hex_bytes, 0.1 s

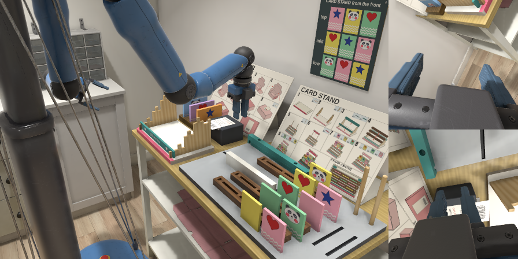R 172 513 1168, 0 100 0, -87 0 -49, 26. L -428 536 1416, 86 50 11, -38 77 -52, 94. Base. Camera 666, 0 44 90, 100 1 0

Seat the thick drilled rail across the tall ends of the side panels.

8D7761882800800800B9E800800800800800800000800800800
